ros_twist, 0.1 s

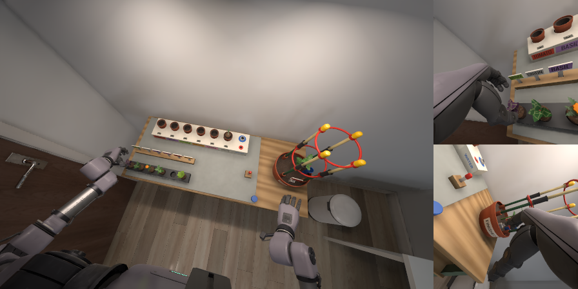R 280 -313 171, 24 -51 -83, 97 11 21, 96, tips 15 -12 123, 26 105 124, 5 106 125, -16 106 122, -40 102 103. L 336 566 151, 0 0 -100, -86 -51 0, 58, tips 15 -10 124, 24 -83 125, 5 -83 126, -14 -83 122, -36 -83 109. Base. Camera 217 14 923, 38 9 -92, 23 -97 0

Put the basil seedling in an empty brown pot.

right_twist: {linear: {x: 0.000, y: 0.000, z: 0.000}, angular: {x: 0.00, y: 0.00, z: 0.00}}
right_gripper: {position: 0.096}
right_thumb: {thumb_x: 0.000, thumb_y: 0.000, thumb_z: 0.000}
right_index: {index_x: 0.000, index_y: 0.000, index_z: 0.000}
right_middle: {middle_x: 0.000, middle_y: 0.000, middle_z: 0.000}
right_ring: {ring_x: 0.000, ring_y: 0.000, ring_z: 0.000}
right_little: {little_x: 0.000, little_y: 0.000, little_z: 0.000}
left_twist: {linear: {x: 0.000, y: 0.000, z: 0.000}, angular: {x: 0.00, y: 0.00, z: 0.00}}
left_gripper: {position: 0.058}
left_thumb: {thumb_x: 0.000, thumb_y: 0.000, thumb_z: 0.000}
left_index: {index_x: 0.000, index_y: 0.000, index_z: 0.000}
left_middle: {middle_x: 0.000, middle_y: 0.000, middle_z: 0.000}
left_ring: {ring_x: 0.000, ring_y: 0.000, ring_z: 0.000}
left_little: {little_x: 0.000, little_y: 0.000, little_z: 0.000}
cmd_vel: {linear: {x: 0.011, y: 0.016}, angular: {z: 0.10}}
